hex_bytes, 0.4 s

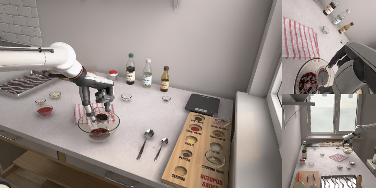R -145 455 751, 23 97 -12, 46 -1 89, 44, tips 22 21 177, 21 110 178, 9 63 89, -14 60 80, -31 60 72. Base. Camera 568, 2 44 90, 100 -5 0

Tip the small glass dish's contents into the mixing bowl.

8257798F7811C24805C9E800800800800800800800800800800800800800800800800800800
